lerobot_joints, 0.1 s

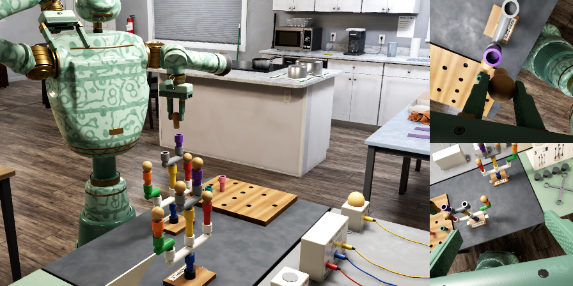R joints 133 60 -66 137 -110 122 -152, 291 -204 640, 61 14 -78, 22 -98 0, 110. L joints 87 32 -78 109 134 -125 61, 405 116 382, -1 0 -100, -86 -51 1, 32. Torso joints 480. Base. Camera 1771 -721 781, -77 57 -30, 59 81 1
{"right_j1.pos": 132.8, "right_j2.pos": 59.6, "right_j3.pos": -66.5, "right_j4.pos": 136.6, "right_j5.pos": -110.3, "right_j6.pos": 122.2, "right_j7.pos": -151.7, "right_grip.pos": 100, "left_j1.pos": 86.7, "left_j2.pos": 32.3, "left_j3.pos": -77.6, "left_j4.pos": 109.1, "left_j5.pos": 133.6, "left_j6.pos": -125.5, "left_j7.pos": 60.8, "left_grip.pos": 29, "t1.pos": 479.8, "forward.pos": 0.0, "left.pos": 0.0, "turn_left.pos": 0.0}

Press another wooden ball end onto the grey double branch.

{"right_j1.pos": 132.8, "right_j2.pos": 59.6, "right_j3.pos": -66.4, "right_j4.pos": 136.5, "right_j5.pos": -110.2, "right_j6.pos": 122.2, "right_j7.pos": -151.7, "right_grip.pos": 100, "left_j1.pos": 86.0, "left_j2.pos": 22.8, "left_j3.pos": -77.4, "left_j4.pos": 97.6, "left_j5.pos": 130.3, "left_j6.pos": -124.9, "left_j7.pos": 58.1, "left_grip.pos": 20, "t1.pos": 479.4, "forward.pos": 0.0, "left.pos": 0.0, "turn_left.pos": 0.0}
